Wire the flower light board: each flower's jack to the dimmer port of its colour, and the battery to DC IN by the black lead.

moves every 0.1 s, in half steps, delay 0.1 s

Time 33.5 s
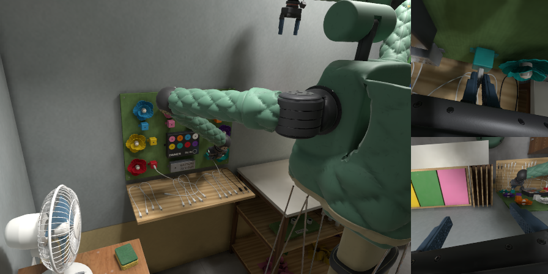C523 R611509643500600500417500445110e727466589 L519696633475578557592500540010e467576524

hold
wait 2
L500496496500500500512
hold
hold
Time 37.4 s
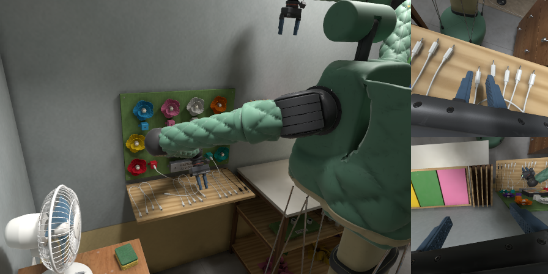C523 R611509643500600500417500445110e727466589 L509716575529580448413500451025e460612496

L501502498
hold
hold
hold
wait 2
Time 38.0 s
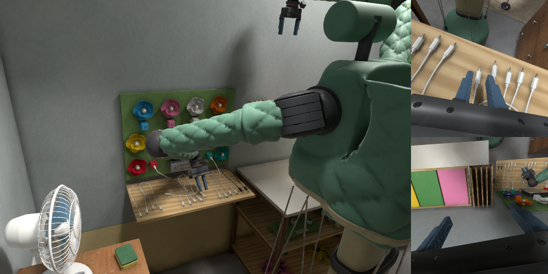C523 R611509643500600500417500445110e727466589 L509718575532579448415500447025e461613496

L497498496
hold
hold
hold
L502508496
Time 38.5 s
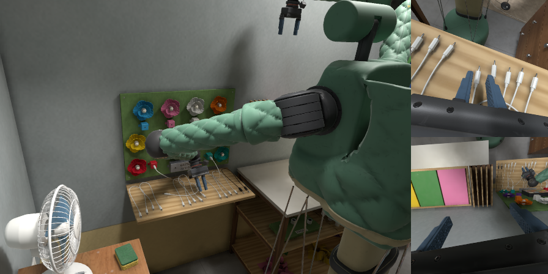C523 R611509643500600500417500445110e727466589 L508718575532579448415500447025e461613496

L502522496
L502528496
L502528496
L500520496
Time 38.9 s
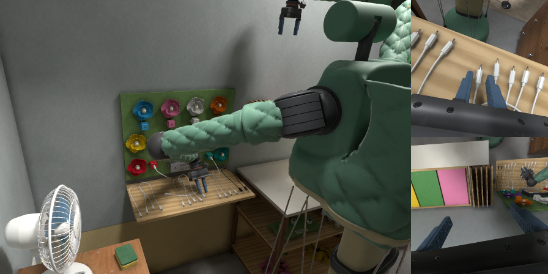C523 R611509643500600500417500445110e727466589 L509723575532579448415500447025e462616496

L497510496
L499502497
hold
L499498497500500500475
hold
